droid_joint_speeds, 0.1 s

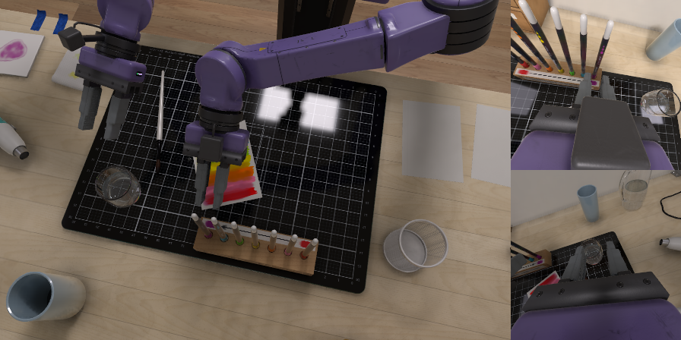R joints 161 40 13 127 -122 -46 -60, 579 -291 933, 84 -12 -53, -14 -99 0, 39. L joints 104 0 73 77 -103 -82 114, 645 -82 891, 80 2 -60, 2 -100 0, 19. Torso joints 601. Base. Camera 791 46 1499, -33 -10 -94, -24 97 -2

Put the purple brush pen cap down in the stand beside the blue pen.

[-0.06, 0.00, 0.02, -0.02, -0.03, -0.01, 0.03, 0.58, 0.01, 0.12, 0.37, 0.15, 0.73, -0.40, -0.19, 0.79, 0.010, 0.000, 0.000, 0.00]
